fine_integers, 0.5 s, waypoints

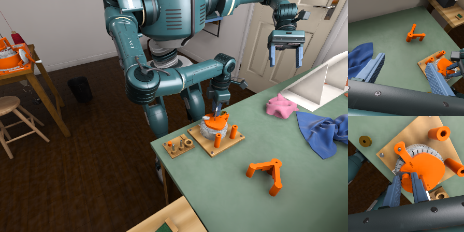R 324 9 104, -1 0 -100, 90 -44 -1, 21. L 416 235 286, 58 -51 -64, -65 -76 1, 79. Base. Camera 716 -427 570, -65 39 -65, 53 85 -3
32373,919,10382,-26543,-16642,170,2130,41602,23519,28621,24383,-9044,11353,7899,0,0,0

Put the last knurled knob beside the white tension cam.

32155,-2346,16957,-26184,-17185,91,2131,41598,23522,28630,24383,-9051,11366,7899,-7,-5,0
